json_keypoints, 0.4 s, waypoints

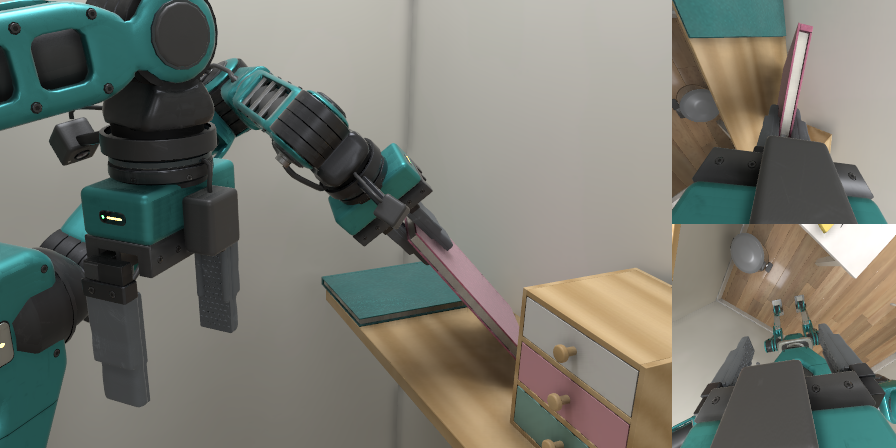R 346 9 1283, 0 0 -100, 0 -100 0, 94. L 418 384 1236, 46 56 -69, 69 27 67, 17. Camera 618 -336 1522, -38 86 -33, 91 40 0
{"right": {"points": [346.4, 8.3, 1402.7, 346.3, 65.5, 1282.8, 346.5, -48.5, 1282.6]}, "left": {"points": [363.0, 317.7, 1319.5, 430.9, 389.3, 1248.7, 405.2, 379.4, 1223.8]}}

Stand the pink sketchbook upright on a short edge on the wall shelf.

{"right": {"points": [346.2, 8.1, 1402.7, 346.2, 65.3, 1282.8, 346.4, -48.7, 1282.6]}, "left": {"points": [385.7, 353.4, 1359.1, 448.2, 396.0, 1265.4, 430.5, 396.5, 1256.0]}}
